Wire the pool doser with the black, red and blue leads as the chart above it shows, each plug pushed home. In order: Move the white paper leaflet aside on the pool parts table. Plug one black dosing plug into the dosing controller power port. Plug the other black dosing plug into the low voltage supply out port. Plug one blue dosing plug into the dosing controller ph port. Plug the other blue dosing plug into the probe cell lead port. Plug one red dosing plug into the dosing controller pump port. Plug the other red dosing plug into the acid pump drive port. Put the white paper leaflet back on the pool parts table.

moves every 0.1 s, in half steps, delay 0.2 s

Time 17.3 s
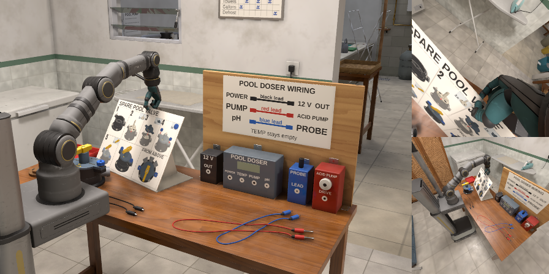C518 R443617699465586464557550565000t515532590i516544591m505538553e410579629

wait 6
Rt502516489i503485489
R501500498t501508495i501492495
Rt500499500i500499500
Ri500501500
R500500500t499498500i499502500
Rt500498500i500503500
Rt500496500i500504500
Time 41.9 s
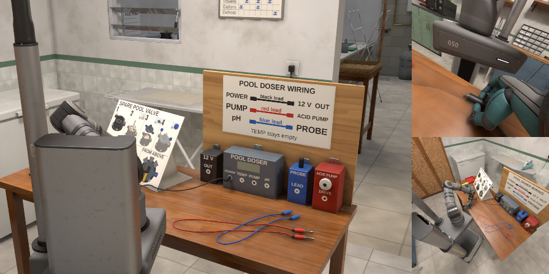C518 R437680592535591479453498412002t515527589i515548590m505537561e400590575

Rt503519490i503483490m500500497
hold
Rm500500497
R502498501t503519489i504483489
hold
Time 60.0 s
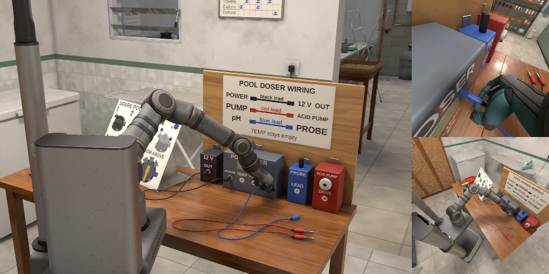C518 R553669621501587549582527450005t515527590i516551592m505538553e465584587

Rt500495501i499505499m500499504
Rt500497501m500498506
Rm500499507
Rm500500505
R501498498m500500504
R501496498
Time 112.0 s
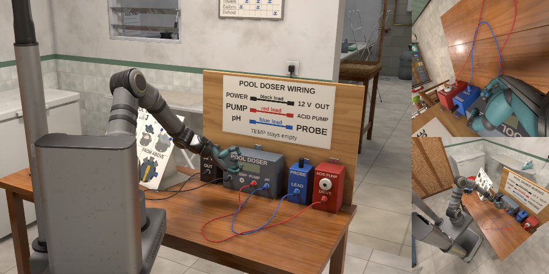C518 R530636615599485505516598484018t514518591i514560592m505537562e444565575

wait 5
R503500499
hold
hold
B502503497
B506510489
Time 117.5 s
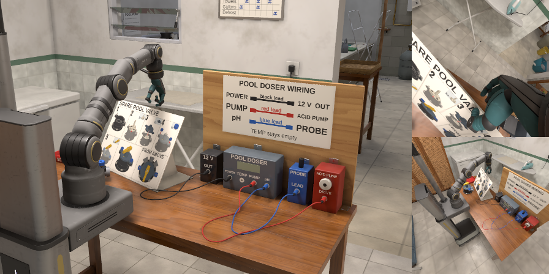C518 R446612701465587465560550563018t514518591i514560592m505537562e422579628

hold
hold
hold
R500510496t501505500i501495500
R495520491
R491528490i501495500
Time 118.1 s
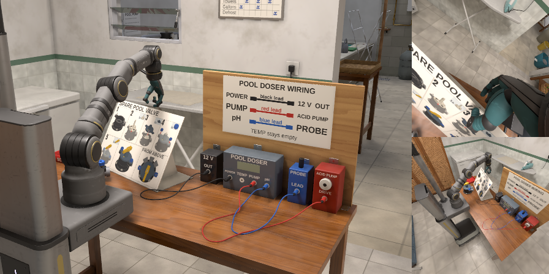C518 R445612702463587467561550562018t514518591i514560592m505537562e422579628

R491526490i500496500
R493522491t500501500
R497516492t500502500
Rt500503500
Rt500501499i501496498
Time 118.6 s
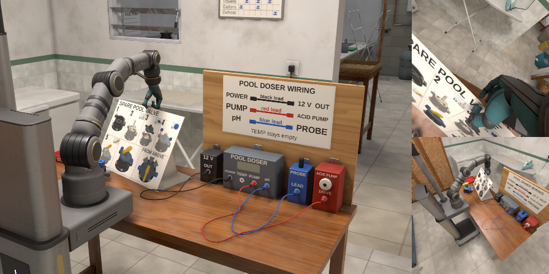C518 R443618700463587467561550562009t514524591i515554592m505537562e419573624

Ri500499500
Rt500501499i501496499
Rt501506497i501494497m500500498
Rt500501501i500501500m500500501
Rt500503501i500496501m500500501
R501498498t500497502
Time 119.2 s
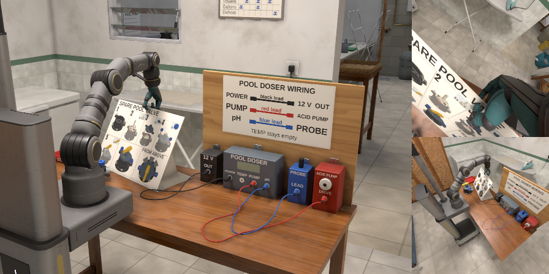C518 R443618700463587467561550562002t515528589i516549590m505537561e419573624

hold
Ri501495500
Rt500501499i500499499
Rt500507498i501495497m500500499
Rt501513494i502490493m500500497
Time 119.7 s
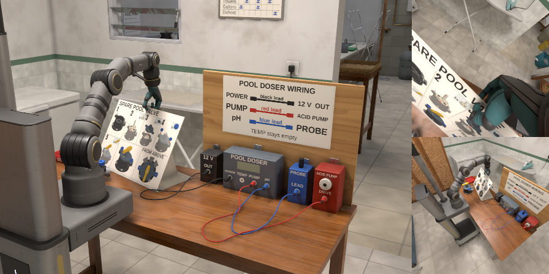C518 R443618700463587467561550562003t515526591i516546592m505537563e419573624

Rt502518491i503486490
R499496497t502516491i503487491m500500497
R492490492t502516491m500500497
R487482486t502516490i503486490
R483470480t502517489i503485489m500500497
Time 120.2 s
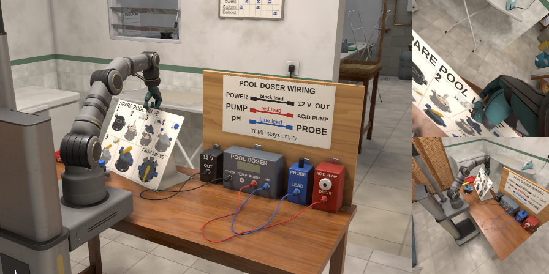C518 R443618699463587467561550562000t515531590i516543590m505537559e418572623

R483456478t503517489
R483444478499502502500
R487436479499504502500m500500498
R493436482499506502500
R496442483500506500500
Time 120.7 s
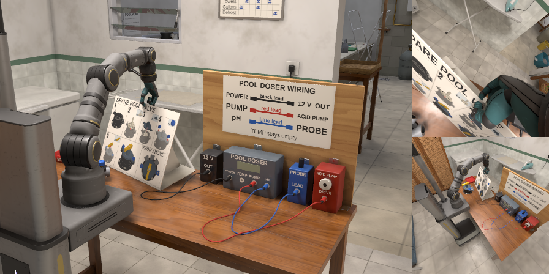C518 R439610696463587467561550562000t515531590i516543591m505537556e416567619

R500452485500506500500m500501498
R500464489
hold
R502490496
hold
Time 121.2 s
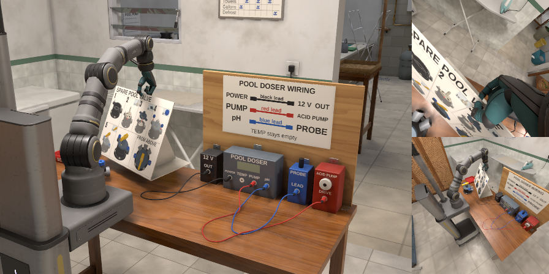C518 R438600693461587469563549560000t515531590i516543591m505538553e416566618

hold
hold
R499490497499504502500
R495480496499506502500
R495468485499508502500
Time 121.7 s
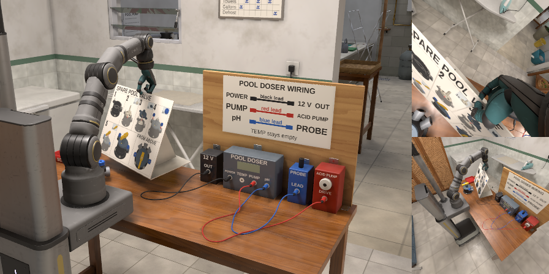C518 R438600693461587469563550559000t515531590i516543591m505538553e416566618

R503462471500510500500
R519462449498510499500
R539466434498510499500
R556474419
R566482411499504502500
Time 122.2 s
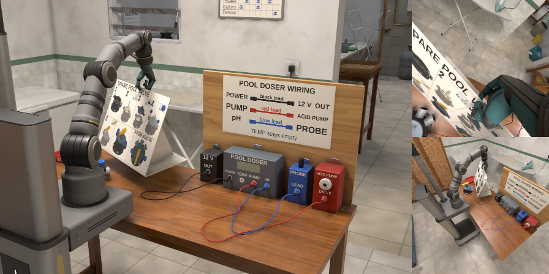C518 R439593686459587471567550555000t515531590i516543591m505538553e416562613

R572490407
R576494406
R576496406
R577498409
R576500408500498500500
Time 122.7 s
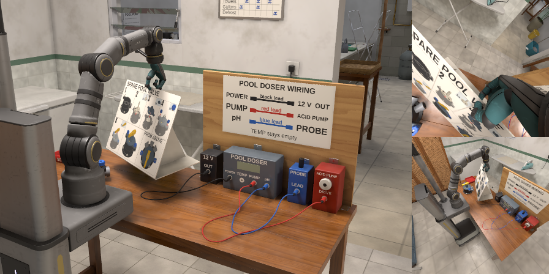C518 R452591669458586472568550553000t515531590i516543591m505538553e416555600

R576502408500496500500
R572504407500492500500
R566506406498492499500
R555512406498488499500
R543520408497486501500
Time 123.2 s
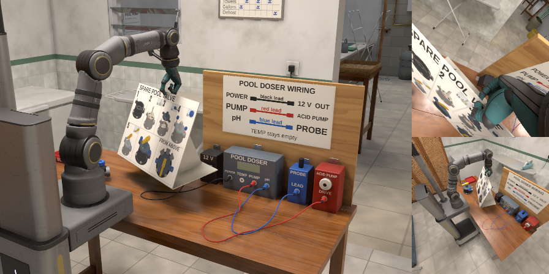C518 R468592650459587471567550555000t515531590i516543591m505538553e417552591

R529532417499480502500
R517544433499478502500
R514554461500480500500
R519560486500484500500
R522558505500490500500
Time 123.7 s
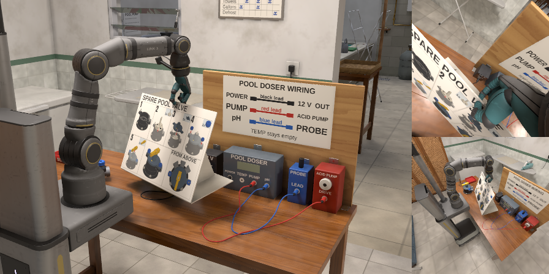C518 R475598632463587467559550563000t515531590i516543591m505538553e416551584

R522552516500494500500
R519540517
R515532517498498499500
R517526520
R522524525
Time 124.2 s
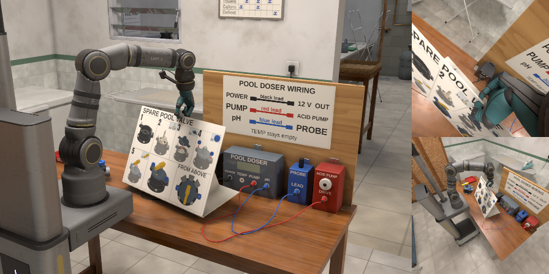C518 R479609633465587464555550567000t515531590i516543591m505538553e419552588

R526522526500500500500
R526522526
R522520525
R519516521
R513512514
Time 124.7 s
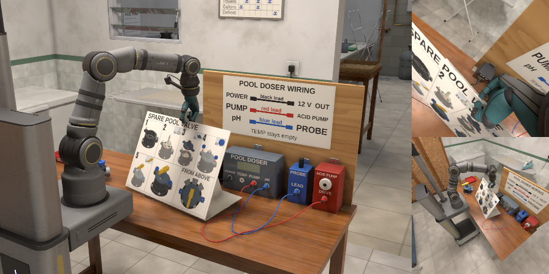C518 R484614638465586464555550567000t515531590i516543591m505538553e423554594

R510508508
R505506504
hold
hold
hold
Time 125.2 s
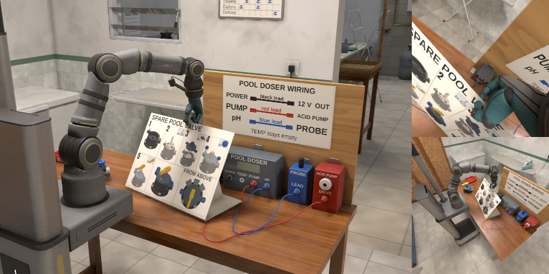C518 R486616641465586464555550567000t515531590i516543591m505538553e425556596

R502498501
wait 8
Rt501509495i502492495
R500504500t500499500i500499500
Ri500501500
Rt500498500i500502500
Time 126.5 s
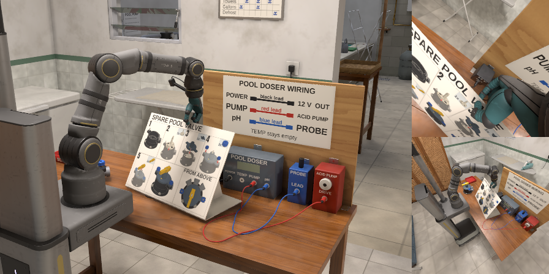C518 R486616641465586464555550567000t515531590i516543591m505538553e425556596

Rt500498500i500503500
Rt500497500i500503500
Rt500491501i499510500m500499503
Rt499486500i498515500m500500505
Rt497481499i497519500m500500505
